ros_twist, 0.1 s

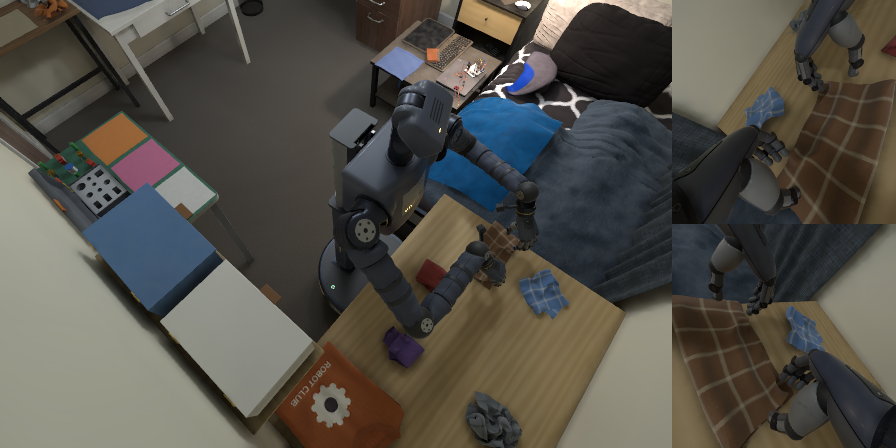R 450 81 26, -5 -3 -100, 90 44 -6, 44, tips 15 17 124, 21 77 125, 4 76 125, -13 77 121, -28 79 109. L 469 263 27, -5 4 -100, -81 58 6, 44, tips 15 -18 124, 21 -76 125, 4 -76 125, -12 -77 122, -28 -79 109. Base. Camera 301 -566 1310, -29 33 -90, 79 62 -3

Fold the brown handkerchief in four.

right_twist: {linear: {x: 0.002, y: 0.003, z: 0.080}, angular: {x: 0.04, y: -0.06, z: 0.00}}
right_gripper: {position: 0.045}
right_thumb: {thumb_x: 0.000, thumb_y: 0.000, thumb_z: 0.000}
right_index: {index_x: 0.000, index_y: 0.000, index_z: 0.000}
right_middle: {middle_x: 0.000, middle_y: 0.000, middle_z: 0.000}
right_ring: {ring_x: 0.000, ring_y: 0.000, ring_z: 0.000}
right_little: {little_x: 0.000, little_y: 0.000, little_z: 0.000}
left_twist: {linear: {x: 0.001, y: -0.002, z: 0.081}, angular: {x: -0.06, y: -0.04, z: -0.07}}
left_gripper: {position: 0.044}
left_thumb: {thumb_x: 0.000, thumb_y: 0.000, thumb_z: 0.000}
left_index: {index_x: 0.000, index_y: 0.000, index_z: 0.000}
left_middle: {middle_x: 0.000, middle_y: 0.000, middle_z: 0.000}
left_ring: {ring_x: 0.000, ring_y: 0.000, ring_z: 0.000}
left_little: {little_x: 0.000, little_y: 0.000, little_z: 0.000}
cmd_vel: {linear: {x: 0.000, y: 0.000}, angular: {z: 0.00}}
